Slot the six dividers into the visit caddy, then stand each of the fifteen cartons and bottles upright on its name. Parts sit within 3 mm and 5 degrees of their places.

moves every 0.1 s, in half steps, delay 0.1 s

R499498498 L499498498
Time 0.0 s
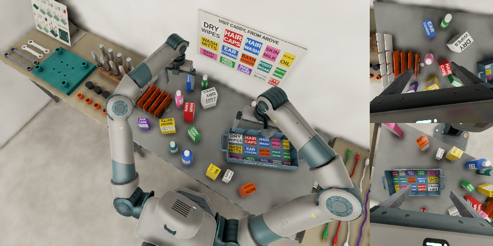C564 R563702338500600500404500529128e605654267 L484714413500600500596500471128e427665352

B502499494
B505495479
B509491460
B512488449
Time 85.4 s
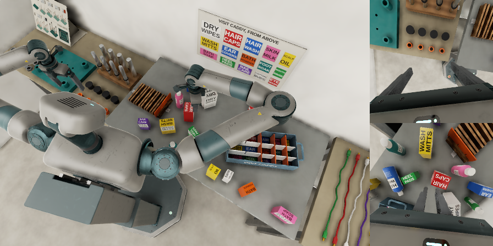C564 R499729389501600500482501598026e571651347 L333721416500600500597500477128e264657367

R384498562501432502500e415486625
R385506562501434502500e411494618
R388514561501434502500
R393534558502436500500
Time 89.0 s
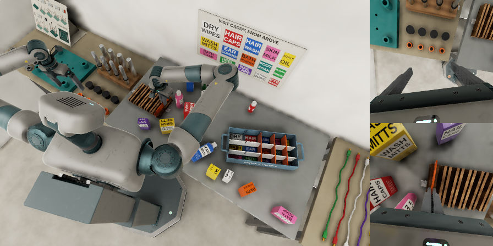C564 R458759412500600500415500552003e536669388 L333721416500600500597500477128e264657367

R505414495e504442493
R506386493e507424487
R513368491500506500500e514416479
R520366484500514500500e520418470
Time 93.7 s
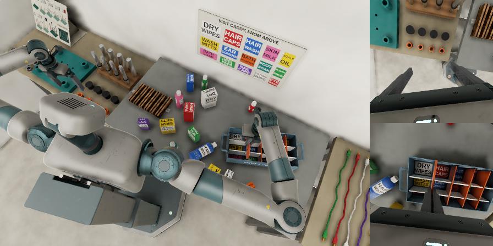C564 R571745340500600500599500487003e576684256 L334721416500600500597500477128e264657367

R500568498e498506500
R500566498e501498504
R499554498e501498502
R499536498
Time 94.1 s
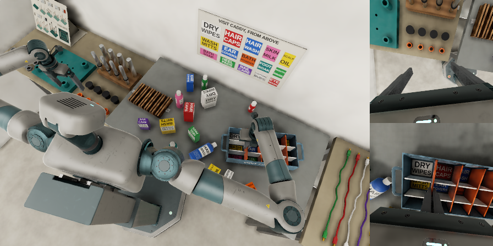C564 R572757340500600500599500487003e576685256 L334721416500600500597500477128e264657367

R499518498
R499506498500500500513
hold
hold
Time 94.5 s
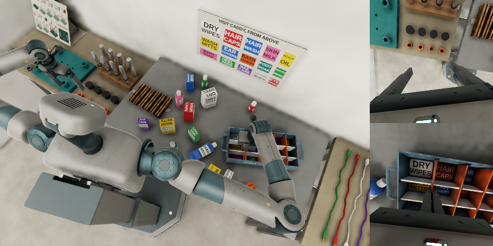C564 R571760340500600500599500487016e576685256 L334721416500600500597500477128e264657367

hold
R500494500
R500476498
R500452498
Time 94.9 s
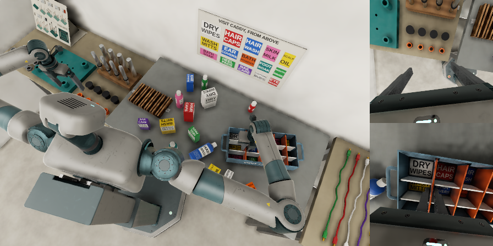C564 R571760340500600500599500487016e576685256 L334721416500600500597500477128e264657367

R499420498
R494398499498502500500e504500509
R480398499491512502500
R461418499481522503540
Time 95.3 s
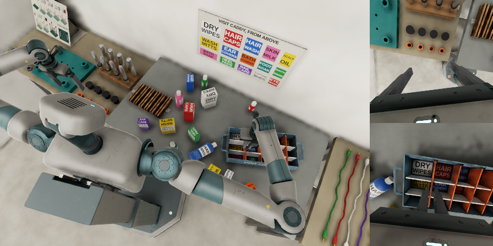C564 R571746340500600500599500486016e576684256 L334721416500600500597500477128e264657367

R435452498467538508540
R414480499458550512540
R399498499454558519500
R393504498453560523500
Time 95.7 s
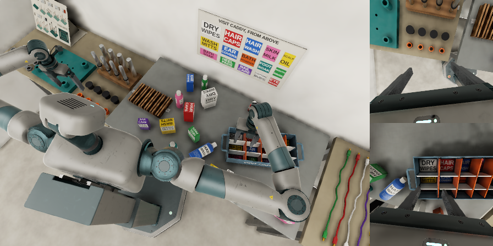C564 R560738340493598482593500464073e582676272 L334721416500600500597500477128e264657367

R389506499456562528500
R386506502459562531500
R385508506462562536500
R390514510466558537500
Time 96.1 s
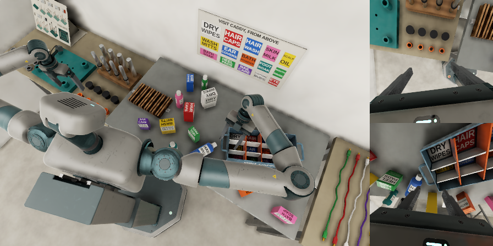C564 R540740341467587464574500432073e584672284 L334721416500600500597500477128e264657367

R409534508475548533500
R434554508483536525500
R462560503492522515500e504504517
R483550502498512508500
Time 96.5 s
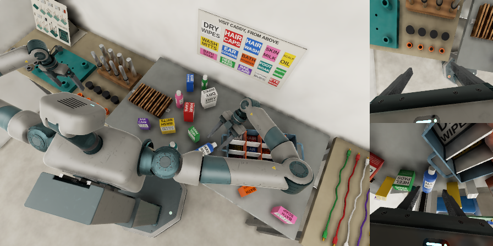C564 R525746342442573464553499415073e585674288 L333721416500600500597500477128e264657367

R494534500
R498522500
hold
hold
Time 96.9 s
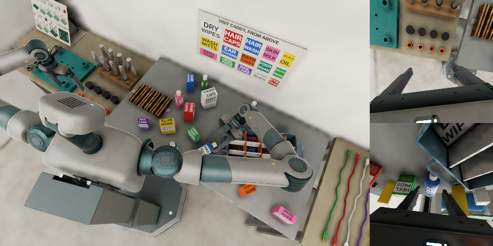C564 R524752342439571465550500413073e585674289 L334721416500600500597500477128e264657367

hold
hold
R488512491500500500500
R475528483
R465540477
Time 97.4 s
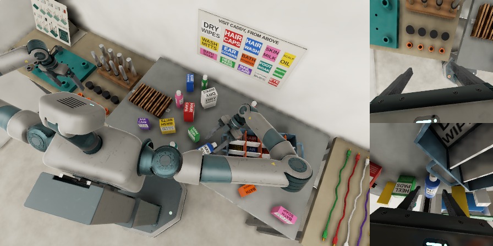C564 R523754342439572465550500413073e585674289 L334721416500600500597500477128e264657367

R465542477500500502500
R464538479
R470536480
R475530483
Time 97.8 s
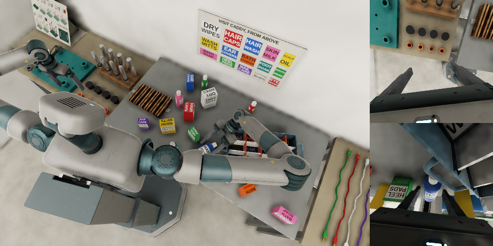C564 R517761338439571465550500413073e585675291 L333721416500600500597500477128e264657367

R481522487500500500496
R487512493
R495504495500500500496
R499500498500500500496
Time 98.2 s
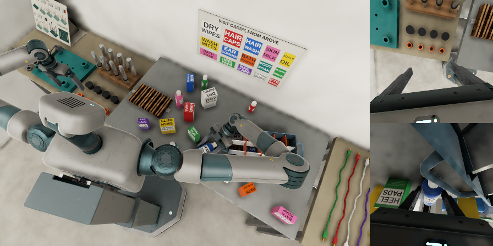C564 R514765336439571465550500413068e585676292 L333721416500600500597500477128e264657367

R500498498500500500496
R500498500500500500496
R500498500500500500496
R498498500500500500496
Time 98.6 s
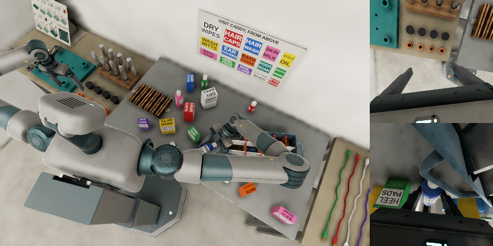C564 R514765336439571464550500413060e585676292 L334721416500600500597500477128e264657367

R499500498500500500496
R499500498500500500496
R500500498500500500496
R500498498500500500496
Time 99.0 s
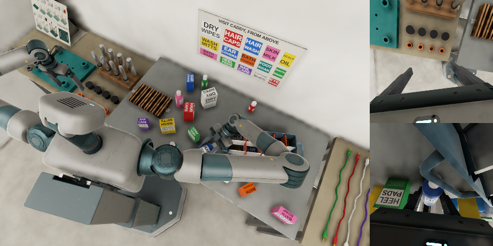C564 R514765336439570464550500413054e585676292 L333721416500600500597500477128e264657367

hold
R500498498500500500496
R500496498
R500476498
R498452500
R495420503502500499500
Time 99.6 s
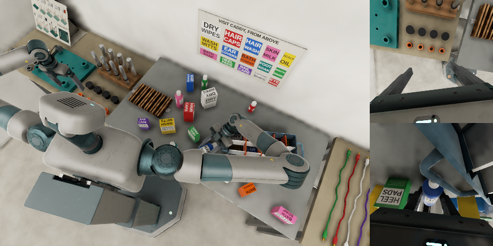C564 R514762336439571465550500413053e585675290 L334721416500600500597500477128e264657367

R492402508503500497500
R483398525507502489500
R473408543509502482500
R464424563515504473500
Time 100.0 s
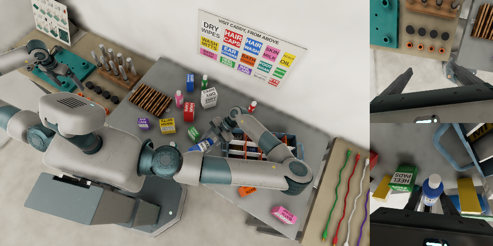C564 R512746340443576468549500413053e585673287 L334721416500600500597500477128e264657367

R460436577519504466500
R462446587523506458500
R468448593526508453500
R480448598528508445500
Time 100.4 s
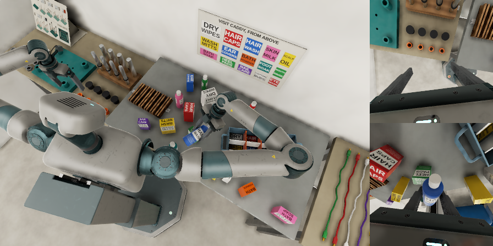C564 R505736355463591480547499411053e585666304 L334721416500600500597500477128e264657367

R496446600532510440500
R521444598533510434500e459412638
R543448593534510430500e452412626
R570468583533510428500e452428610
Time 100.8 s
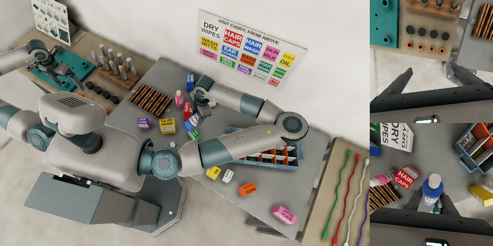C564 R507727372500600500541500409053e579652328 L333721416500600500597500477128e264657367

R588494569530510429500e456456594
R596526553526510436500
R595550540520508445500
R595564526516506452500
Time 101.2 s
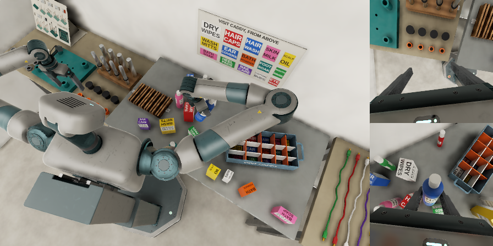C564 R523729384539591515536500407053e573649342 L333721416500600500597500477128e264657367

R593568515515506458500
R592568504514506462500e504560516
R586566501513504466500e503556511
R571556497509504473500e502544509
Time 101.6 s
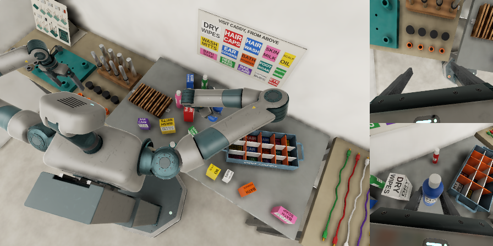C564 R538741387560577521533501406053e572658346 L333721416500600500597500477128e264657367

R550544496505502481500
R532530496501502488500
R518518494
R509508496
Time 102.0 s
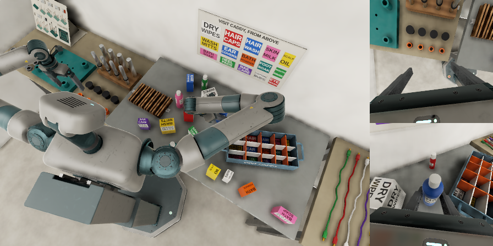C564 R545747387567571522532500405053e573663348 L333721416500600500597500477128e264657367

hold
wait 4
R501498496
R501498496502500499500
hold
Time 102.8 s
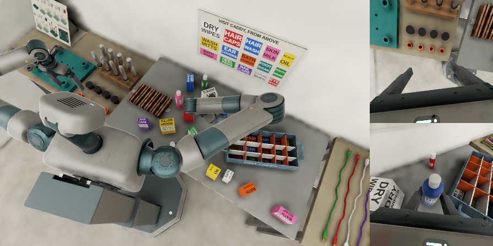C564 R545748387567571522532500405053e573664347 L333721416500600500597500477128e264657367

hold
R500496498500500500500
hold
hold
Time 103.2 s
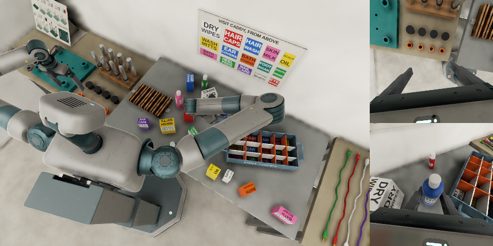C564 R546748387567571522532500405053e573664347 L333721416500600500597500477128e264657367

R499506498
R499514498
R499518498500500502500
R499514498
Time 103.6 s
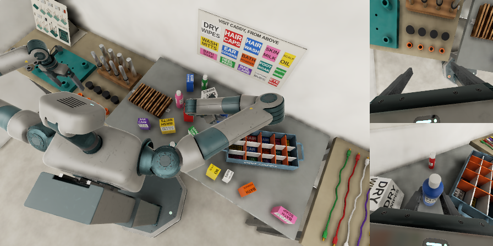C564 R545750387567571522532500405053e573665348 L333721416500600500597500477128e264657367

hold
R499502498500500500522
hold
hold
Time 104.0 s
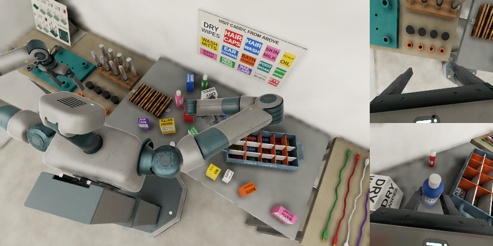C564 R545751387567571522531500405073e573666348 L333721416500600500597500477128e264657367

R500500498
R500498498500500502500
R501492496497500512500
R499482496493500521500
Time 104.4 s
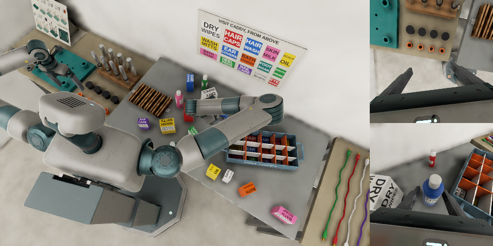C564 R545751387565573522532500405075e573665346 L333721416500600500597500477128e264657367

R499468496490500532500
R497454497488500540500
R499438498484496546500
R498428500484492548500e528464389
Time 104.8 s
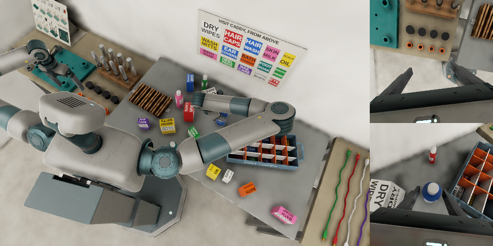C564 R545744386548586516532499405075e579659330 L333721416500600500597500477128e264657367

R496422499484484546500e522470396
R496420501485478542496
R494426499484472539500
R494436499483470537496
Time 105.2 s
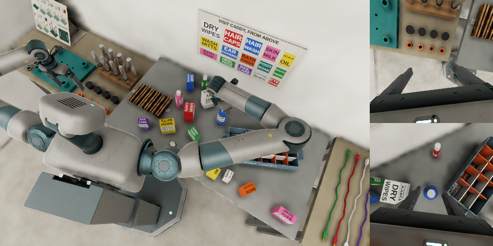C564 R544731386522597510543500410071e583655314 L333721416500600500597500477128e264657367

R495454497482468532500
R495468495483470529496
R497482495486476521500
R497490495490484514496
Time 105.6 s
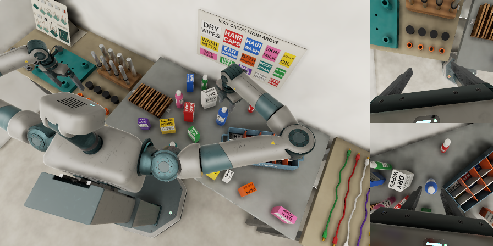C564 R544724386503600502558500419063e583655310 L333721416500600500597500477128e264657367

hold
R499496498498498501496
R499498498500500500500
R499498498500500500496
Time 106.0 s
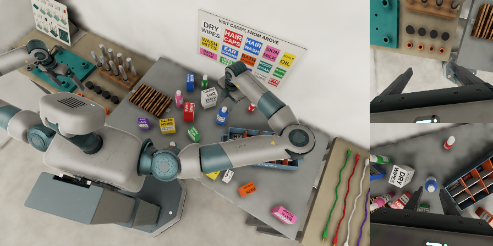C564 R543724386500600500561500421055e583655311 L333721416500600500597500477128e264657367

hold
R500498498500500500496
hold
R500500500500500500496
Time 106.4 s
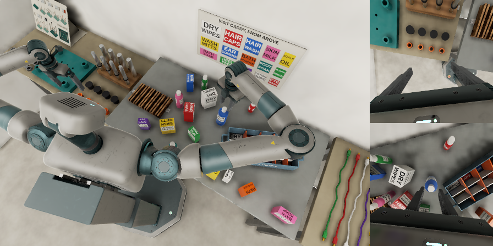C564 R543724386500600500561500421047e583655311 L333721416500600500597500477128e264657367

hold
hold
R499510496
R500524494
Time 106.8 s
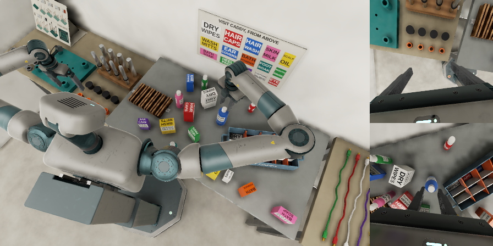C564 R543724386500600500561500421043e583655311 L333721416500600500597500477128e264657367

R500540494
R501550496500500500497
R500546498
R500534498502500500497
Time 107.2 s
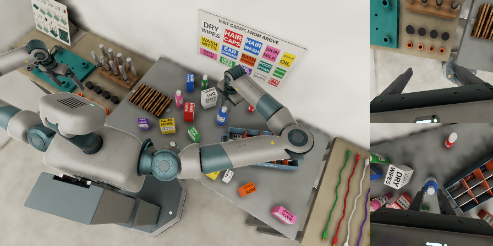C564 R543732385500600499561500421040e584658311 L333721416500600500597500477128e264657367

hold
R499506498502500500497
hold
R500498498500500500497
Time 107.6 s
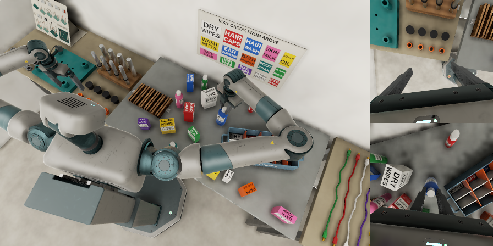C564 R543735385500600500561500421034e584659311 L333721416500600500597500477128e264657367

R500498498
R500498498500500500497
hold
R499498498500500500497
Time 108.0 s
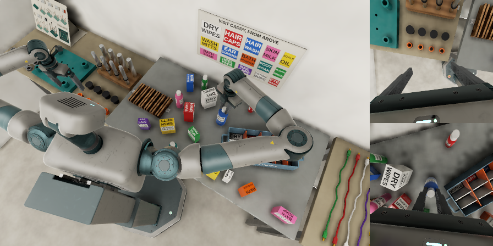C564 R543734386500600500561500421028e584659311 L333721416500600500597500477128e264657367

hold
R500498498500500500497
R500498498
R500496498
R500482498
R500460498e498482500
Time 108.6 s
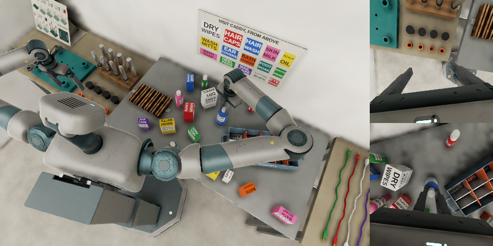C564 R543734386499600500561500421025e584659311 L333721416500600500597500477128e264657367

R510430492500496498500e499476489
R522404485500490498500e500476477
R547398470500482500500e503490455
R568404459500474500500e504502443
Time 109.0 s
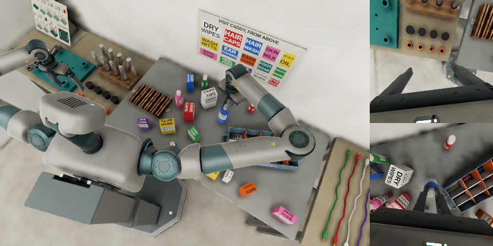C564 R546723384500600500564500423025e584656307 L333721416500600500597500477128e264657367

R585424449500468500500e505514431
R597442444500464500500
R604462439500460500500
R609480437500458500500
